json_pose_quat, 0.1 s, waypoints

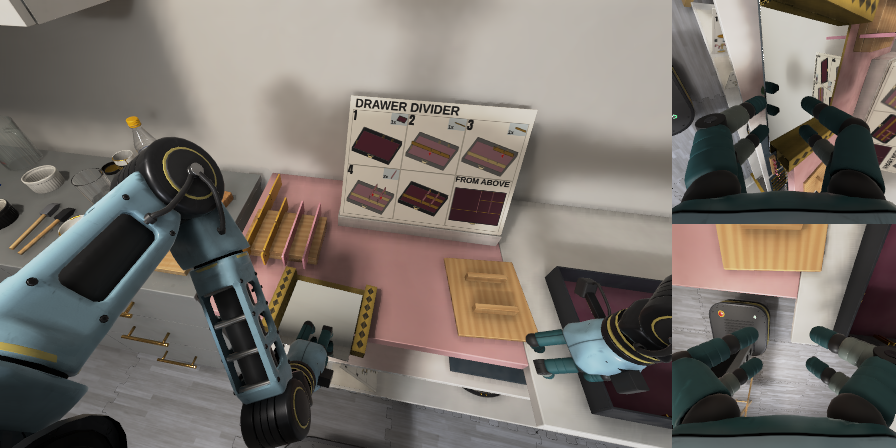R 326 -316 127, 8 1 -100, 11 -99 0, 46, tips 19 -31 115, 19 32 115, -19 31 115, -19 -31 115. L 318 84 26, 65 -5 -76, 76 -6 65, 35, tips 18 25 131, 19 -26 131, -19 -25 131, -19 26 131. Base. Head 10 49. Camera 130 12 620, 65 11 -75, 17 -99 0
{"right": {"position": [0.326, -0.316, 0.127], "rotation": [0.001, -0.998, -0.056, -0.038], "gripper": 0.046, "thumb": [0.019, -0.031, 0.115], "index": [0.019, 0.032, 0.115], "middle": [-0.019, 0.031, 0.115], "ring": [-0.019, -0.031, 0.115]}, "left": {"position": [0.318, 0.084, 0.026], "rotation": [0.255, 0.689, 0.636, 0.235], "gripper": 0.035, "thumb": [0.018, 0.025, 0.131], "index": [0.019, -0.026, 0.131], "middle": [-0.019, -0.025, 0.131], "ring": [-0.019, 0.026, 0.131]}, "base": [0.000, 0.000, 0.000], "head": [0.173, 0.848]}

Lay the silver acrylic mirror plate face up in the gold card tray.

{"right": {"position": [0.326, -0.317, 0.127], "gripper": 0.047, "middle": [-0.019, 0.032, 0.115], "ring": [-0.019, -0.033, 0.114]}, "left": {"position": [0.330, 0.083, 0.026], "rotation": [0.254, 0.688, 0.638, 0.235], "index": [0.019, -0.027, 0.131], "middle": [-0.019, -0.026, 0.131]}, "head": [0.160, 0.848]}
